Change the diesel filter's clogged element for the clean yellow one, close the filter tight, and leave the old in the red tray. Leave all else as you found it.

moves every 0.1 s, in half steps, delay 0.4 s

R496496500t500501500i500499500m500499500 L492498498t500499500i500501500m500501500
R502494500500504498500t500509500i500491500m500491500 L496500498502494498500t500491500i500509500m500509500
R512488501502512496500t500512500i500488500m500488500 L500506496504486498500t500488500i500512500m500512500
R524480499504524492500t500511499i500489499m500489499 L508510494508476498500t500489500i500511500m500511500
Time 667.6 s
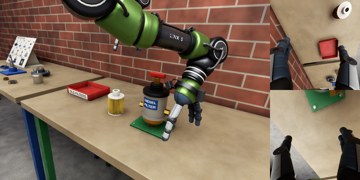C520 R544562353500600500578500562126t500425646i512574647m488574647e480479334 L496514458500600500422500437126t500575645i512426647m488426647e436426435

R536472498507534488500t500510499i500490499m500490499 L514518491510466497500t500489500i500511500m500511500e485578487
R542466500507540486500t500511500i500489500m500489500 L515520487512458497500t500489500i500511500m500511500e489572485
R544462502507542486500t500512500i500488500m500488500 L513520483512454497500t500489500i500511500m500511500e497536490
R542462504509544488500t500512500i500488500m500488500 L511518481510454499500t500489500i500511500m500511500e493530488
R538460506509544490500t500512500i500488500m500488500 L507516478508454498500t500500499i500500499m500500499e489546487
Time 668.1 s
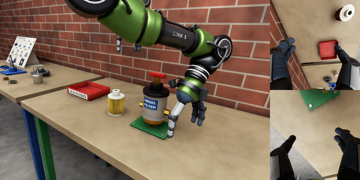C520 R548560353504600502585496553102t500439645i512559647m488559647e482477333 L498516457500600504430503429103t500561646i512441647m488441647e435433434

R536460506509546490500t500512500i500488500m500488500 L501516476506454498500t500491500i500507500m500507500
R534458510509544490500t500504500i500497500m500497500 L499514474506452498500t500496500i500504500m500504500
R529458512508544492500t500514498i500489499m500489499 L495514474506452500500t500495500i500505500m500505500
R527458513510544495500t500502500i500498500m500498500 L493512474506452500500t500490499i500508500m500508500
R525456515510546497500t500514498i500489499m500489499 L489510471504454500500t500479496i500516498m500516498
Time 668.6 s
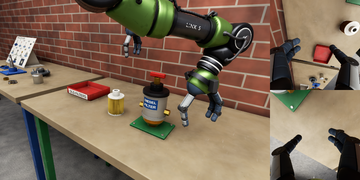C520 R557553354513599504596486523066t500458646i512541647m488541647e486475331 L502521454498599511457509410081t500549646i512452647m488452647e432445431

R521456517510546497500t500498501i500500501m500500501 L489510471504454500500t500502500i500499500m500499500
R517454519510546499500i500501500m500501500 L488510469502452500500t500509501
R513454523510544501500 L486508469502452502500i500492501m500492501
R507452524512544503500i500502500m500502500 L484508469502452500500i500497500m500497500
R503452528512544503500 L481506471504452500500
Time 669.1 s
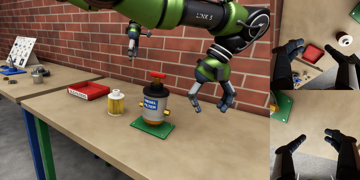C520 R564544357519598506598482489045t500470645i512532646m488532646e488473329 L502524448493599513491513401051t500532644i512465646m488465646e426459426

R496450530512546505500 L479506471502452498500
R490450534510544507500 L479504471502452498500
R482450537509544510500 L477504471502454498500
R476452543509544510500 L477502471502454498500
R466450546509544512500 L477500473500454496500
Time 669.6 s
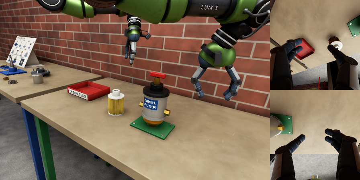C520 R567535362519598507589486457053t500464646i512535647m488535647e487474329 L499526442488599512526515405070t500544646i512457647m488457647e419470422

R455450550509542514500 L477498473500452494500
R441452551509542516500 L477496473500452492500
R427454552507542518500 L477494473501454490500
R411460554503542518500 L477492475499454490500
R399464553499542518500 L477490477499454488500
